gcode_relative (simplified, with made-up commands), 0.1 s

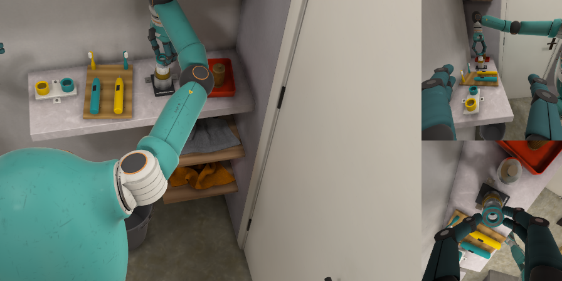R 626 -265 138, 0 0 -100, -76 -65 0, 34, tips 0 -25 145, 12 25 146, -12 26 146. L 481 208 215, 10 -99 -7, -99 -9 -6, 126, tips 0 75 145, 12 -74 147, -12 -74 147. Base. Camera -618 -320 1357, 60 -6 -80, -2 -100 6

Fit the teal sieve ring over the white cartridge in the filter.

T1 G91 G1 X-0.2 Y-0.1 Z-0.5 A0.0 B0.0 C0.0 S19.1
